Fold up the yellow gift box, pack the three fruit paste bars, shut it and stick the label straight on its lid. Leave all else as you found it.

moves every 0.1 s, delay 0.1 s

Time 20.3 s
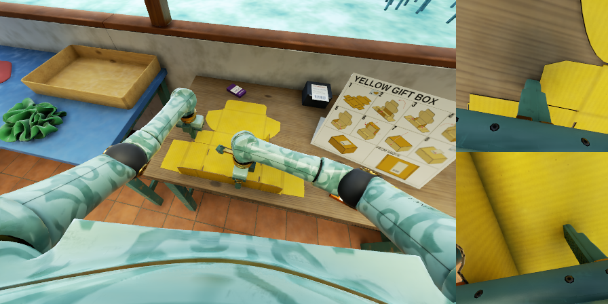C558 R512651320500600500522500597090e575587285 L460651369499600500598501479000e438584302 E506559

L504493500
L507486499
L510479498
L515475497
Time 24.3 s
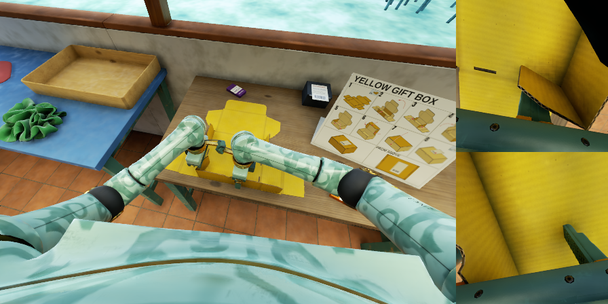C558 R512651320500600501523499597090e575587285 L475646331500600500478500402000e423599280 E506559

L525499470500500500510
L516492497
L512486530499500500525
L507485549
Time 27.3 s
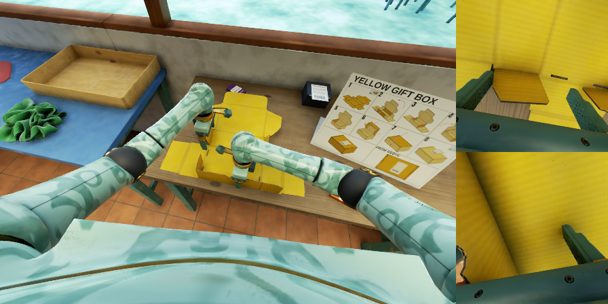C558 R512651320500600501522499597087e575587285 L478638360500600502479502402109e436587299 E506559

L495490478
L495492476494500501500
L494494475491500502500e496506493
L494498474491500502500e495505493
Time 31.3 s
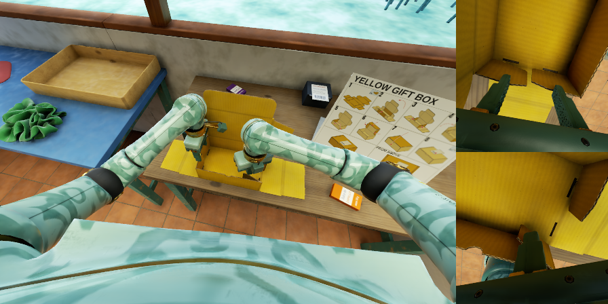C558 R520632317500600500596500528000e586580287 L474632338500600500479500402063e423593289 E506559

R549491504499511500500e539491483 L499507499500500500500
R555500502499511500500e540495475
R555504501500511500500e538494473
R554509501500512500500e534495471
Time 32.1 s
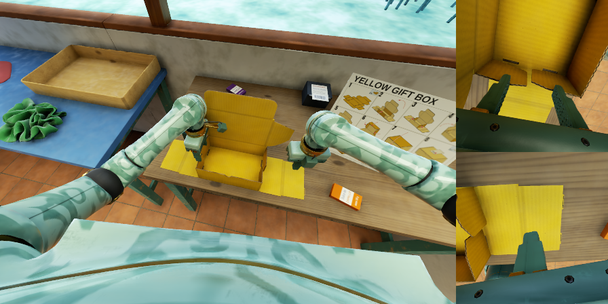C558 R562632319500600500600500493000e614573269 L474632338500600500479500402063e422593289 E506559

R539528500500509499500
R525530501500506499500
R510530500
R501519500
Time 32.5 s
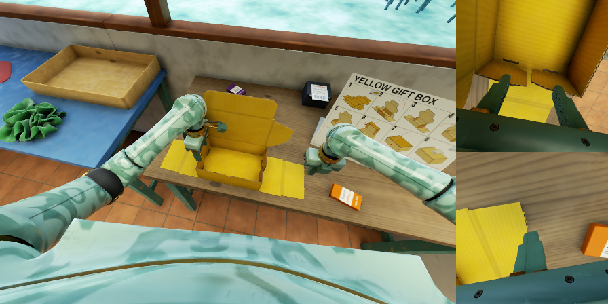C558 R579644319500600499598500480000e618574261 L474632338500600500479500402063e422593289 E506559

hold
hold
hold
R499501494500502500500 L498508499
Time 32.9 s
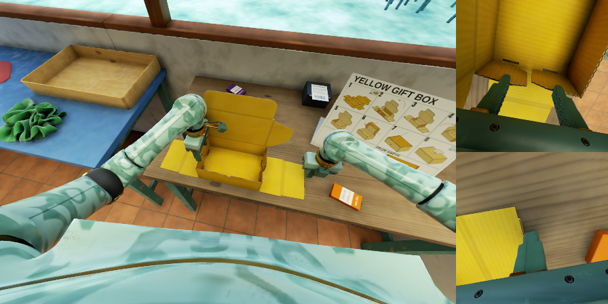C558 R579649319500600500598500480000e617576261 L474632338500600500479500402063e422593289 E506559

R499503489500504500500 L498509499
R498507492
R497510499
R496508501
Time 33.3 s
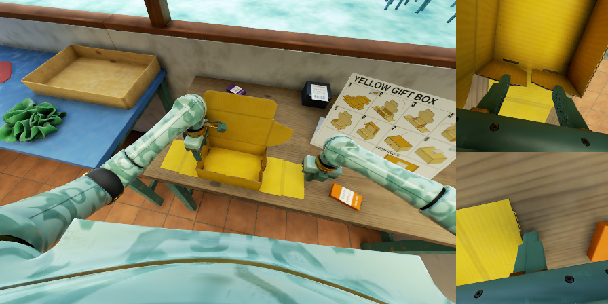C558 R578651316500600500597500477000e618576259 L474632338500600500479500402063e422593289 E506559

R495504502
R493503502
R492502503
R493501502
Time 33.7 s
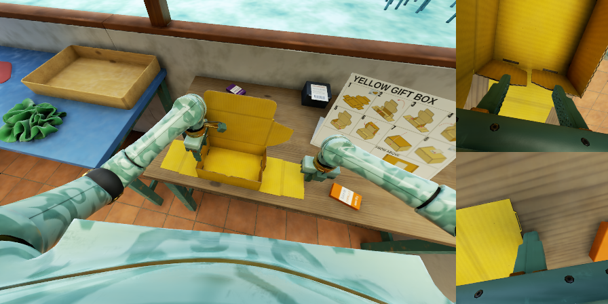C558 R578652316501600499597499477000e617577260 L473632338500600500479500402063e422593289 E506559

R495499502
R496496502501500503500
R496491502502500505500
R493484502503500510500
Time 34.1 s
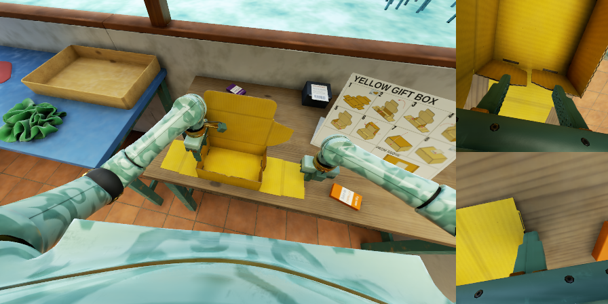C558 R577650316499600500597501477000e617577259 L473632338500600500479500402063e422593289 E506559

R490477503504500516500
R486474504504500519500
R482474505504500520500 L499508499
R478481506505500519500 L499506499
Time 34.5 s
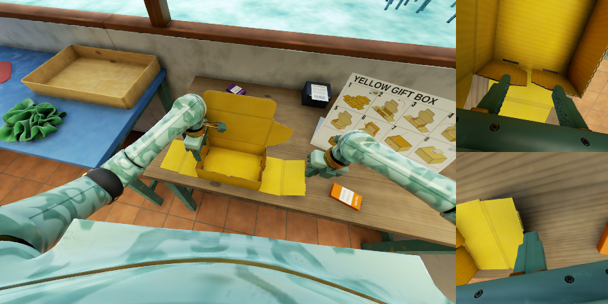C558 R574641317477597505594524477000e622572255 L473632338500600500479500402063e422593289 E506559

R473488507505500519500
R468493507504500520500
R469498508504500518500
R480511505504500513500 L499506499
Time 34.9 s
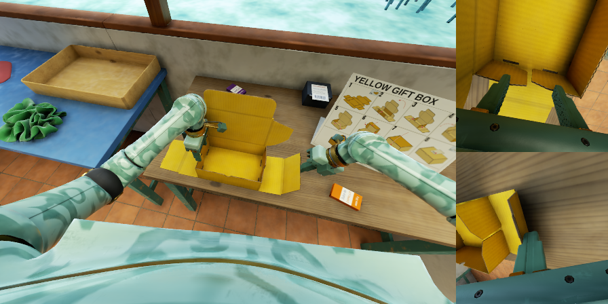C558 R563636319451587511584550479000e623572251 L473632338500600500479500402063e422593289 E506559

R490523503502500508500
R498528501
R501525499500500499500
hold
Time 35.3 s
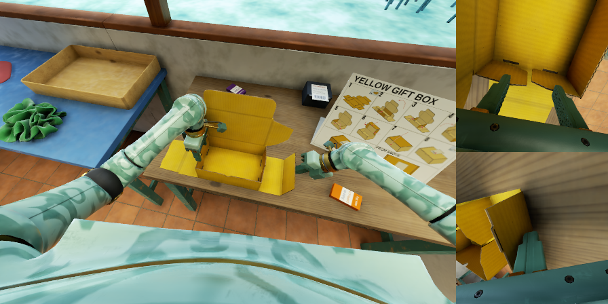C558 R559645321443581513579558481000e619578250 L473632338500600500479500402063e422593289 E506559

R499501500
R497489501502502498500
R495480502504504498500
R491476502505503499500
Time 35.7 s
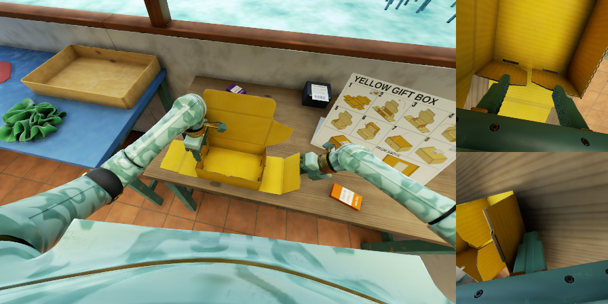C558 R559644320445582516580557481000e619579250 L473632338500600500479500402064e422593289 E506559

R486477504504502500512
R481478505504503500500
R477481506505504499535
R472487507506504498500e490513504
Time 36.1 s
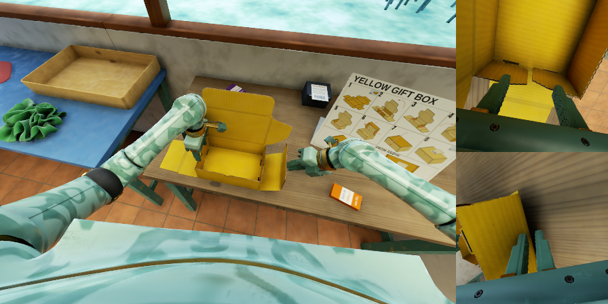C558 R553634322448582524580557481026e621576249 L473632338500600500479500402063e422593289 E506559

R468494508505504497513
R467502507503503494500
R469505507501502491504
R474506508499501487500
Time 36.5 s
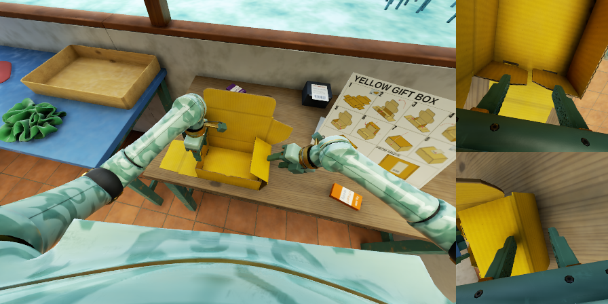C558 R540631325454583533582553480053e615582253 L474631338500600500479500402063e422593289 E506559

R480506510497500483505
R481504511496500482500
R483502510497501483500
R490501507498500489500
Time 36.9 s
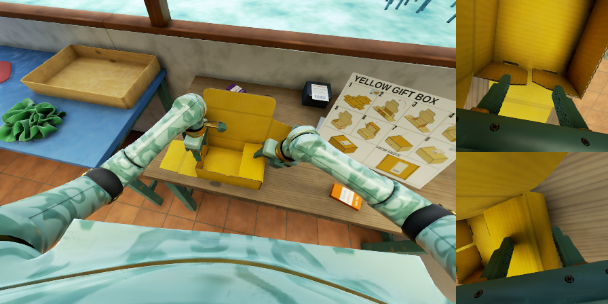C558 R531632329475592530592533478058e603587265 L474631338500600500479500402063e422593289 E506559

R497500503499500495500
R500500501 L499506499
hold
R499502501500500499500
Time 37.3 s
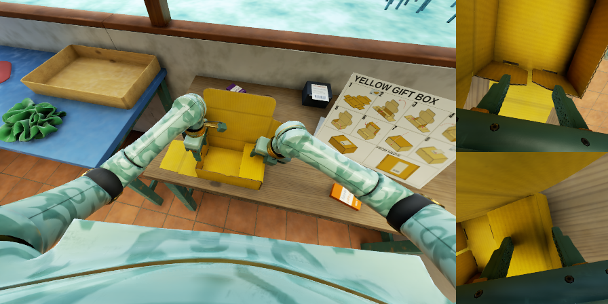C558 R529632330481594529594526477058e597588271 L473631338500600500479500402063e422593289 E506559

R499505502501500494500
R498509504502500488500
R499512505502500485500
R500513505503500486495
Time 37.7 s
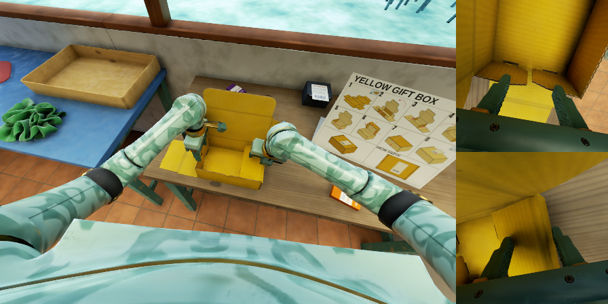C558 R529634331489595531596518478058e594588273 L473631338500600500479500402063e422593289 E506559

R503516503503500488500
R506519502503500490488
R508520501503500494500
R508519500502500498490
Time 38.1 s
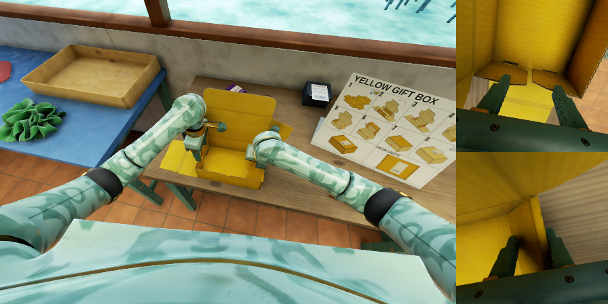C558 R531642332508593535598500478041e588590275 L474631338500600500479500402063e422593289 E506559

R507511499501500500485
R505502498500500500477
R506500498
R505500499
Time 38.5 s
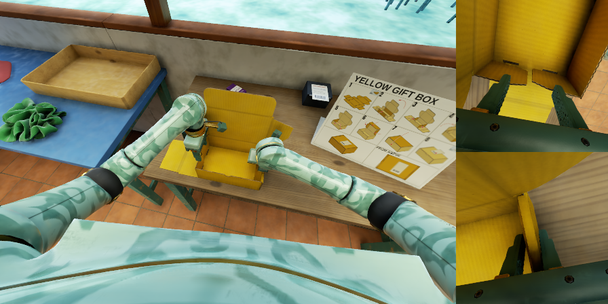C558 R533645332507592537598501478018e589591273 L474631338500600500479500402063e422593289 E506559

R502500499499500499500
R500500500499500500497
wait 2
R500505500
R500510500
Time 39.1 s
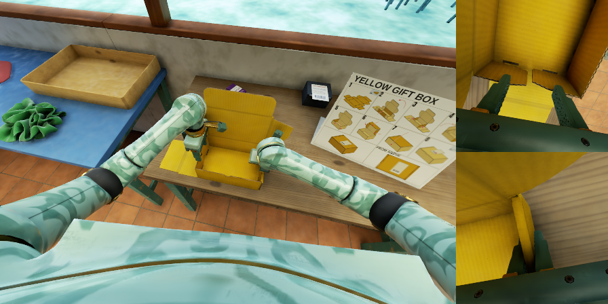C558 R534644332508593537598500478009e590591272 L474631338500600500479500402063e422593289 E506559

R500515500
R500520500
R500522500500501500507
R499522500
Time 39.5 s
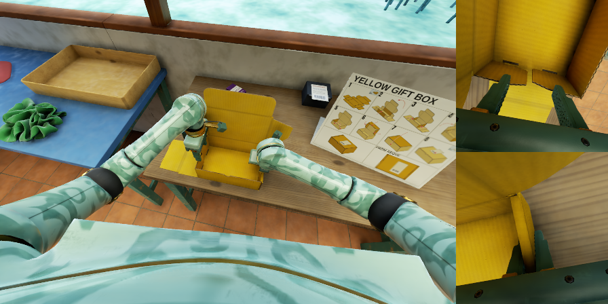C558 R534646332508593537598500478010e590591273 L474631338500600500479500402063e423593289 E506559

R500517500
R500516501
hold
hold
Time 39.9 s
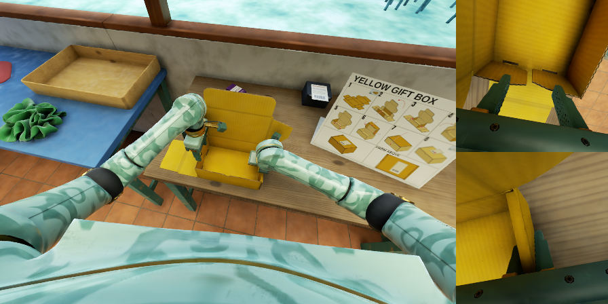C558 R534649332508593535598499478010e589592273 L474631338500600500479500402063e423593290 E506559

hold
hold
L494493496499485500500
L487482494499471500500
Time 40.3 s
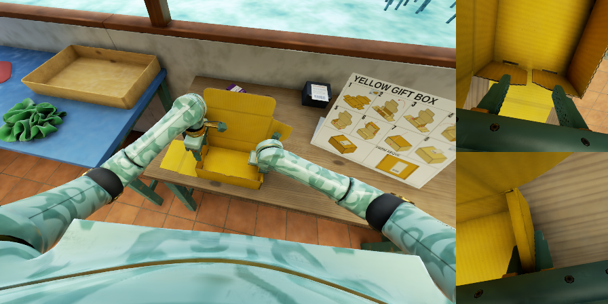C558 R534648332508593535598499478010e589592273 L473631338500600500482500402063e422593290 E506559

L476485500500466500497e477491499
L466496506500466500476e475494493
L461504511499466500500e476496490
L460509514499466500482e480498490
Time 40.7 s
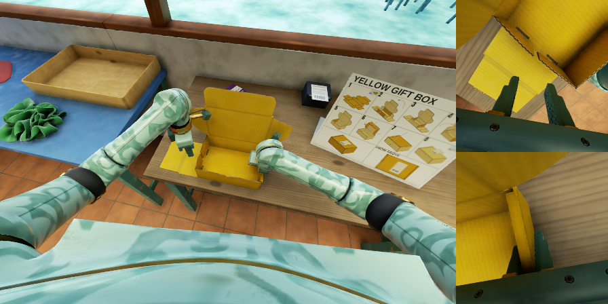C558 R534649332508593535598499478010e589592273 L461627338500600500532500405039e413590289 E506559

L461513517500466500500e485500491
L462517519500465501491e490500492
L464518521500466501500e495500495
L465519522500467500496
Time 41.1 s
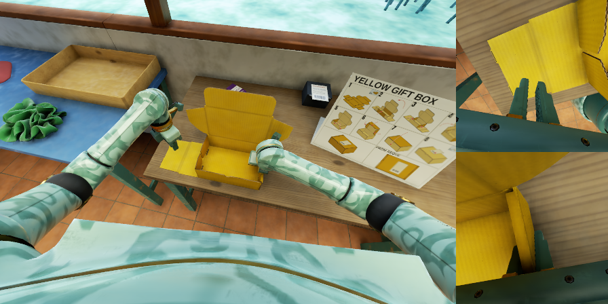C558 R534649332508593535598499478010e589592273 L444632345500600500575500434012e406590285 E506559

L466522522500468500500
L470525520500471501494
L481528513500481501500
L492529507501492500500
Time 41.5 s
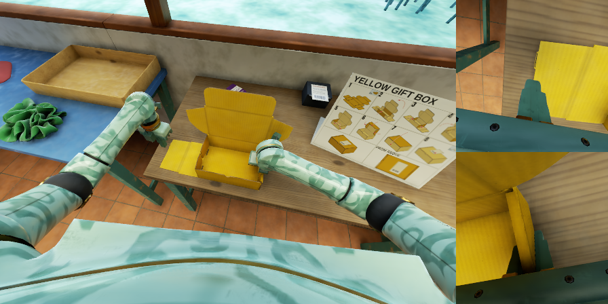C558 R534649332508593535598499478010e589592272 L432641352500600499596500471000e406590285 E506559

L498520503501498500500
hold
hold
hold
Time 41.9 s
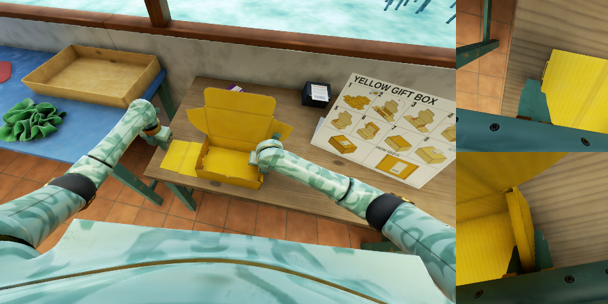C558 R534649332508593535598499478010e589592273 L429649353500600500598500478000e408591284 E506559

hold
hold
L501501502
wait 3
L500508500
L501513499
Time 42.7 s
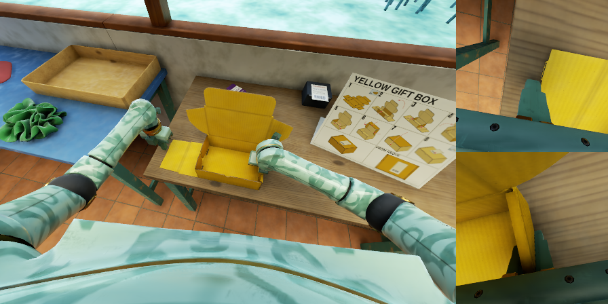C558 R534649332508593535598499478010e589592273 L430649353500600500597500478000e408591284 E506559

L503509499
L504505499
L506505499
L507504499
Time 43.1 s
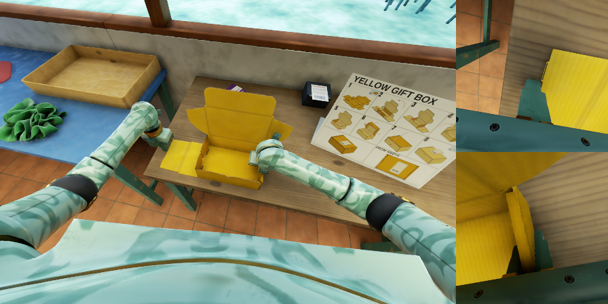C558 R534649332508593535598499478010e589592273 L430651353499600501597501478000e408591284 E506559

L507503499
L505501500
L504497500499500498500
L505493500498500495500
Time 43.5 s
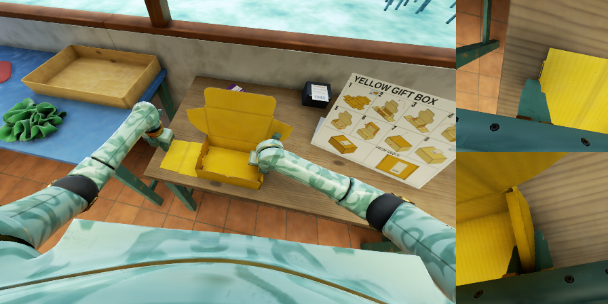C558 R534649332508593535598499478010e589592272 L431651352499600500597501478000e409592284 E506559

L507486499497499489500
L510479499496500484500
L514476498496500481500
L518477498496500480500
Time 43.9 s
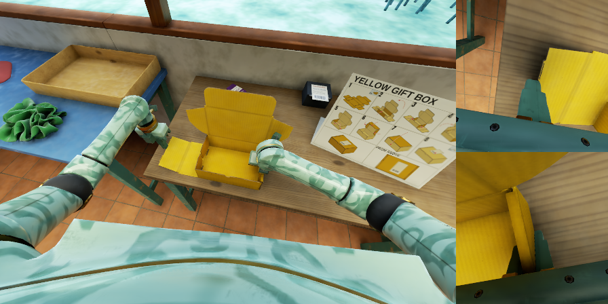C558 R534649332508593535598499478010e589592272 L433643352516599496596484478000e406590284 E506559

L523482497495500480500
L527489496495500481500
L532496495495500481500e510508498
L533502495496500482500e514510497
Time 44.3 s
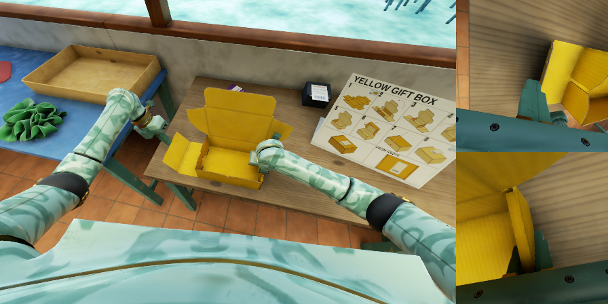C558 R534649332508593535598499478010e589592273 L442636350542590490588457480000e405589284 E506559

L522512497497500486500e513509497
L509524499498500492500e513507499
L501528501499500498500
L498525502500500501500
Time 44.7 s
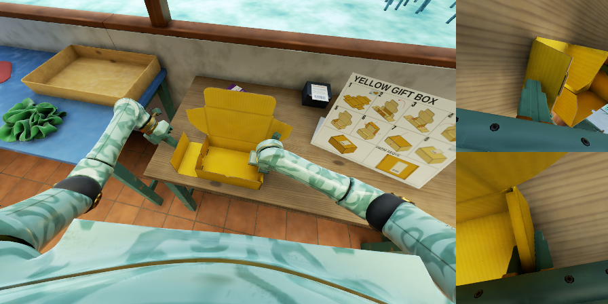C558 R534649332508593535598499478010e589592272 L449642348557581487579441482000e410593284 E506559

L499515502
L501502501501499501500
L504490501503498501500
L507482500504497500500
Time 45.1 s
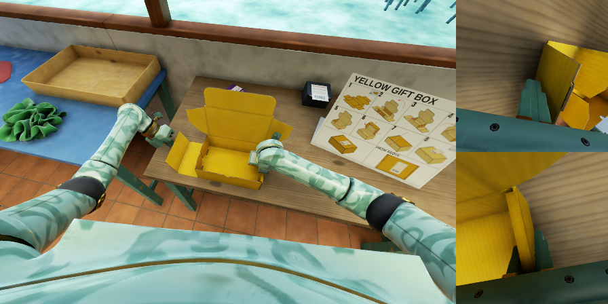C558 R534649332508593535598499478010e589592272 L448646348556582489580443482000e412593283 E506559

L511477499504497499500
L515477498503498498512
L518479497504497498500
L522482496505496498528e503508487
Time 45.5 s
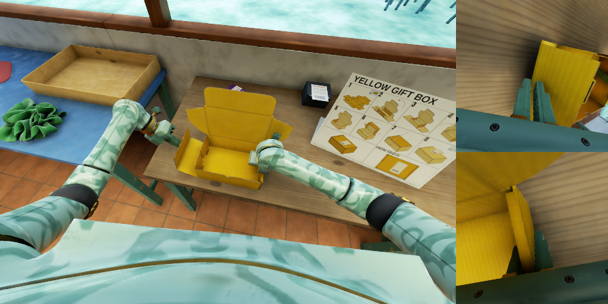C558 R534649332508593535598500478010e589592273 L453636347557582496580443482012e409594279 E506559

L527489495506496499500
L532496494506497500514
L533502494505497504500
L531506494505498508504
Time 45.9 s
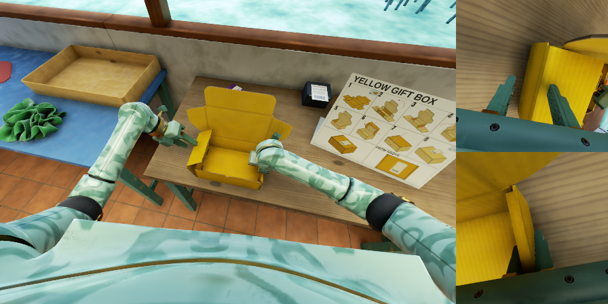C558 R534649332508593535598499478010e589592273 L465631345558581508581444482048e411598273 E506559

L527508497505499512500e519507500
L522507500504500516505e521504507
L521504503504500517500
L519502504504500517500
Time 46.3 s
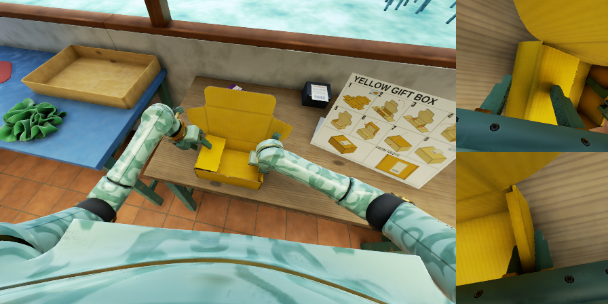C558 R534649332508593535598499478010e589592273 L476632343542590515590461480058e419601273 E506559

L512502503503500511500
hold
hold
hold
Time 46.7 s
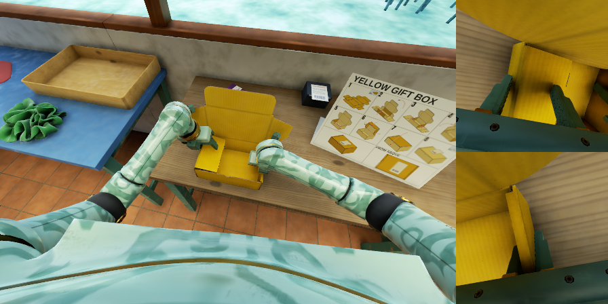C558 R534649332508593535598499478010e589592273 L480632344530594518594474479058e424601277 E506559

L500505502503500506500
L500510503507499511500
L500512504509499512500
L499514505508499511495
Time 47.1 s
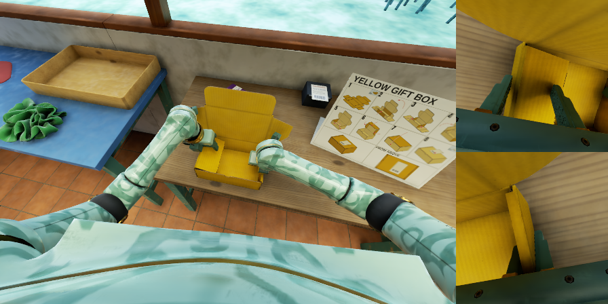C558 R534649332508593535598499478010e589592273 L480634344520595525596485478058e425602276 E506559

L497517505508499509500
L495520505507499507488
L493522505504500504500
L493521504502500501485
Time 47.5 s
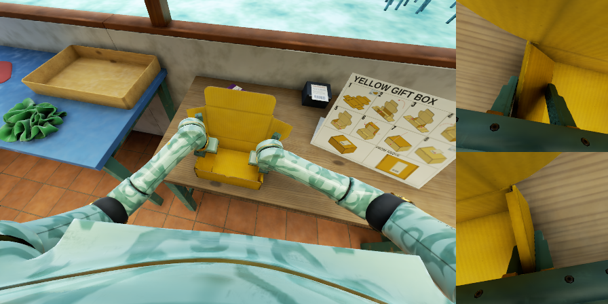C558 R534649332508593535598499478010e589592273 L478641346508593536598499479041e426603274 E506559

L493512504
L496504502500500500481
L495499503
L499498502
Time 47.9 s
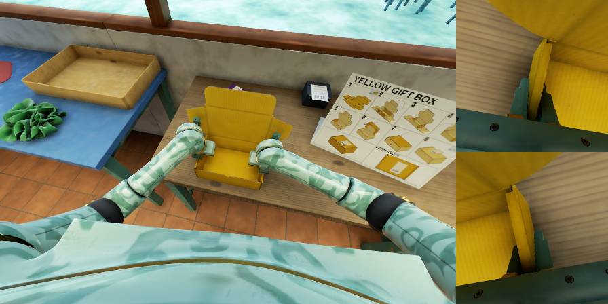C558 R534649332508593535598499478010e589592273 L475645347507593537598501479011e423602273 E506559

hold
L500499502499500499497
hold
hold
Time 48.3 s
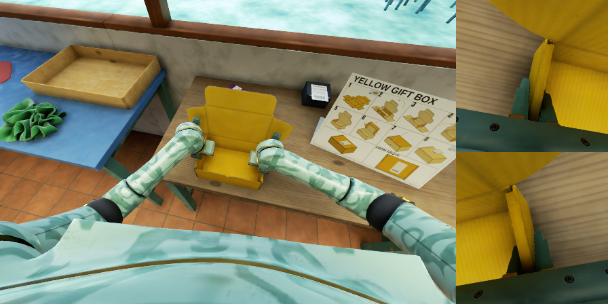C558 R534649332508593535598500478009e589592272 L475645347508593537598500479009e423602273 E506559

hold
L500504501
L500510501
L501513501
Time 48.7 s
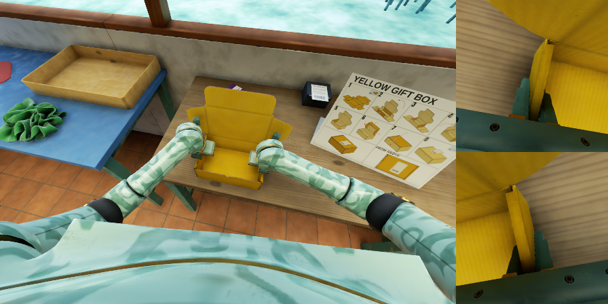C558 R534649332508593535598499478009e589592273 L475645347508593537598501479009e423602273 E506559

L501517501
L501522500
L501522500
L501521500
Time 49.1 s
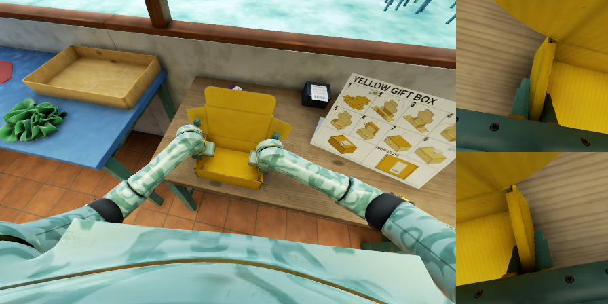C558 R534649333508593535598500478010e589592273 L475647348507592538598501479009e423603274 E506559

hold
L501518500
hold
E498500
E482498
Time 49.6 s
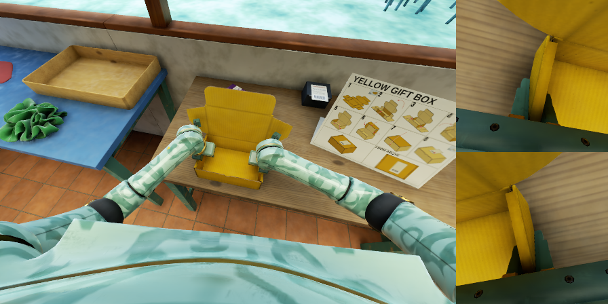C558 R534649333508593535598500478010e589592273 L475648348508593537598500479009e423603274 E506559

E453493
E419488
E390484
E375482
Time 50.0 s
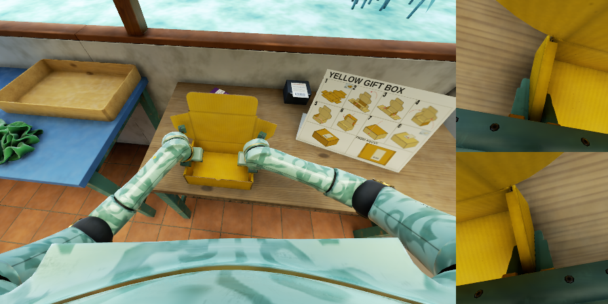C557 R518649337502593536600500494010e582592287 L457648342502593538600500495009e418603260 E496557

E375483
E393485
E425490
hold
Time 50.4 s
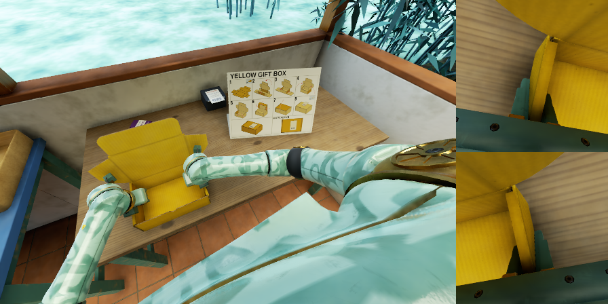C553 R466650331484593532589500545010e546593320 L410649305483593533589500546009e417604215 E466553

hold
hold
hold
hold
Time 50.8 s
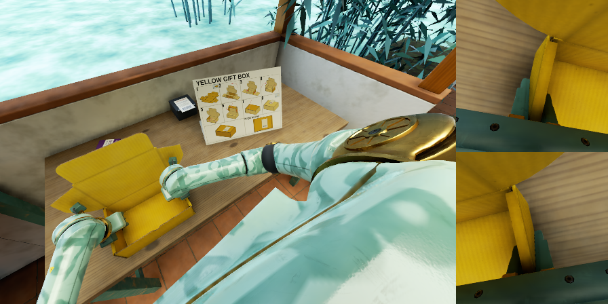C552 R453650325480593530582500557010e533593325 L402650292478593530582500558009e421604204 E458552

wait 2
R500504500501500501510 L501506500500501500506
R502491499501500501513 L501494498500501499513
R505472494501500501500e505496506 L503475493500500499500
R509456488499500500505e503492508 L508458488498500499504
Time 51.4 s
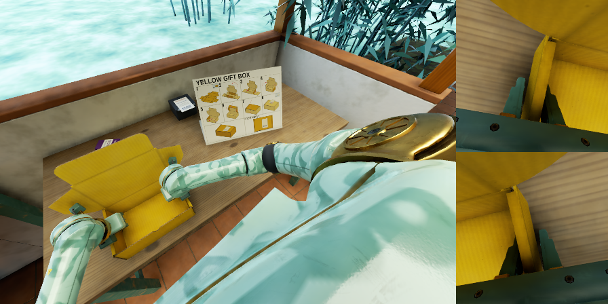C552 R454649323480594529582499557023e535593324 L403648290479593530582500557022e423604201 E458552

R513451487498499499500e502491508 L509452484497500498500
R517454491497497497511e503489511 L504452483497500496500
R526467506497490495500e518485518 L489462480497501493500
R536480521497482494517 L472471476499501490500
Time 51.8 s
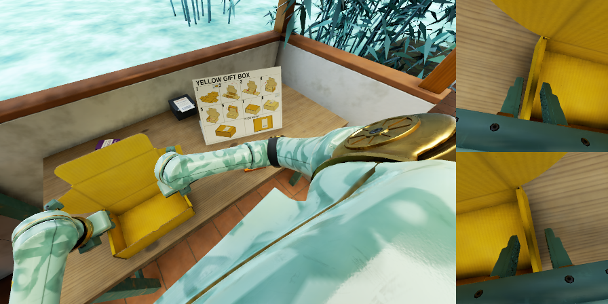C552 R459629319481595526580500559039e537590329 L405629284482595527582499557026e423604202 E458552

R543488528497478494500 L463476475500501488500
R544491530498478494514 L461478475500501488500
R545496529498477493500 L460478475500500488500
R545501528498477493509 L463480476500500488500
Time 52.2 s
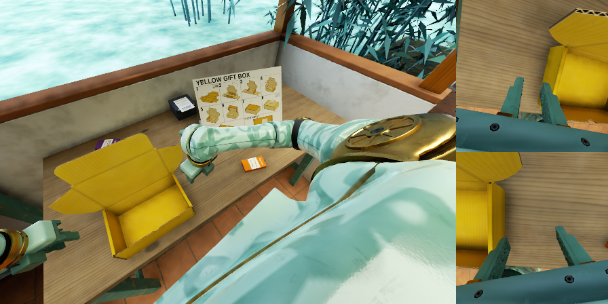C552 R476622330483597517559496580070e555579337 L391617274499596527582485556026e412599198 E458552

R546506527498477494500 L477488485
R548512525498477494503 L492496495501500498500
R548518523498477494500
R546521521498477493500
